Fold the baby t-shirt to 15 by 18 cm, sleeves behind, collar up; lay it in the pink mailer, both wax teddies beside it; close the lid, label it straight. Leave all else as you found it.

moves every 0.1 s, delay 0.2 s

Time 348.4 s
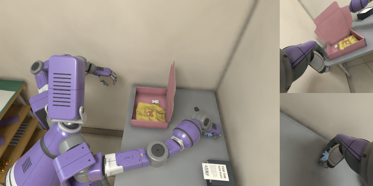C548 R606744394501599514600499497042t515515624i521574626m504570626r487570622e523698339 L458708458527596503405528488029t515475624i521431626m504431625r487430622e353693471

Rt500511498
Ri499493499m500496499r500499500
Ri500493499
hold
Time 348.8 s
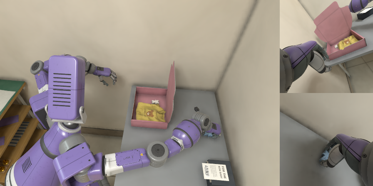C548 R606744394501599514600499497039t515519624i521573626m504571625r487566622e523698339 L458708458527596503405528488029t515475624i521431626m504431625r487430622e353693471

hold
R498490499500498500500
R496480497500495499500
R491474492500491499500e503487471
R484474487500487499500
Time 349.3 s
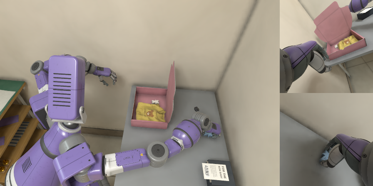C548 R606743394501599514600499499039t515518624i521573626m504571625r487566622e523697338 L458708459527596503405528488029t515475624i521431626m504431625r487430622e353693471

R476476480500485498500
R469479475501484498500
R465483473501484499500
R464486474501484500500
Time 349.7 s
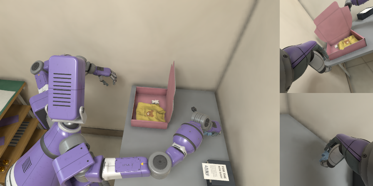C548 R600732388501599514599497516039t515518624i521573626m504571625r487566622e524693322 L458708459527596503405528488029t515475624i521431626m504431625r487430622e353693471

R462488476500487500500e488497455
R461491479500490500500e487496461
R459492481500492500500
R458493482500492500500
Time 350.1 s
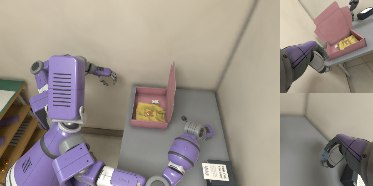C548 R585726377500599515593494536039t515518624i521573626m504571625r487566622e521693299 L458708458527596503405528488029t515475624i521431626m504431625r487430622e353693471

R457494484499492500500
R457495488499493500500
R458497494500494500500
R459499500500495500500
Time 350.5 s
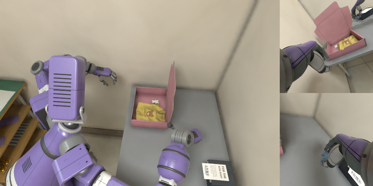C548 R567723370500599514588493547039t515518624i521573626m504571625r487566622e514693284 L458708458527596503405528488029t515475624i521431626m504431625r487430622e353694471

R459500508500497501500
R458499515e502495503
R458500521e507492511
R458500525
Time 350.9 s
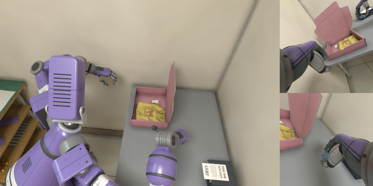C548 R549722369500599514584492553039t515518624i521573626m504571625r487566622e510693278 L458708458527596503405528488029t515475624i521431626m504431625r487430622e353694471

R462500529
R468500530
R473500531
R479500531500502501500
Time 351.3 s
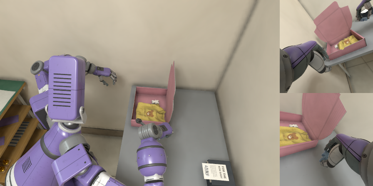C548 R531722379500599514584493553039t515518624i521573626m504571625r487566622e514690284 L458708458527596503405528488029t515475624i521431626m504431625r487430622e353694471

R484500534500504501500
R488501538500505501500e513492547
R490501542500505501500e510490550
R491500545500505501500
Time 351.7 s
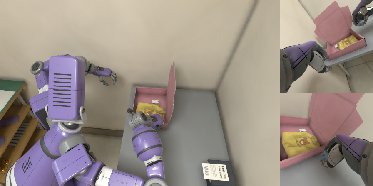C548 R522722393499599514586493551039t515518624i521573626m504571625r487566622e521688301 L458708458527596503405528488029t515475624i521431626m504431625r487430622e353694471

R492501546500505501500
R493500547500505501500
R494501546500505501500
R494501547501506501500e492497549
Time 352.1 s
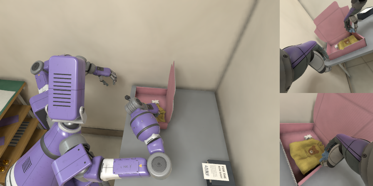C548 R518722412498599514590495544039t515518624i521573626m504571625r487566622e524685324 L458708458527596503405528488029t515475624i521431626m504431625r487430622e353694471

R495503547501507501500e488496549
R496504546500507501500e485499548
R496508548500508501500e481502549
R496512548500509501500e477504549
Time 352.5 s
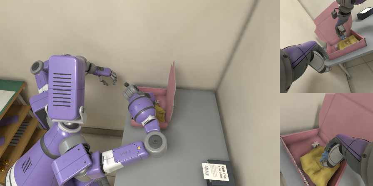C548 R515723432498599514593497536039t515518624i521573626m504571625r487566622e520684346 L458708458527596504405528488029t515475624i521431626m504431625r487430622e353693471

R497516540500509501500
R498519529500509501500
R499525517
R500528507501502500500
